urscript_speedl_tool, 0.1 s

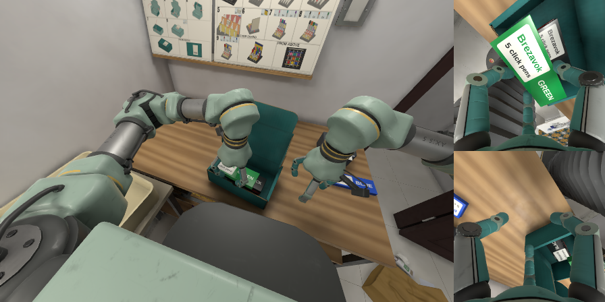R 242 414 223, 0 100 0, -100 0 5, 78, tips 0 -47 147, 41 23 147, -40 24 147. L 20 421 269, -1 100 0, 51 1 86, 63, tips 0 50 147, 28 -20 144, -28 -20 144. Base. Head 18 49. Camera 535, 0 75 66, 100 0 0

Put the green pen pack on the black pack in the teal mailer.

speedl(in_tool([0.000, 0.000, 0.000, 0.00, 0.00, 0.00]), a=5) # right
rq_move(115) # right
set_thumb([0.000, 0.000, 0.000]) # right
set_index([0.000, 0.000, 0.000]) # right
set_middle([0.000, 0.000, 0.000]) # right
speedl(in_tool([-0.046, 0.168, 0.082, 0.00, 0.00, 0.00]), a=5) # left
rq_move(168) # left
set_thumb([0.000, 0.000, 0.000]) # left
set_index([0.000, 0.000, 0.000]) # left
set_middle([0.000, 0.000, 0.000]) # left
set_base([0.000, 0.000, 0.00])
set_head([0.00, 0.00])
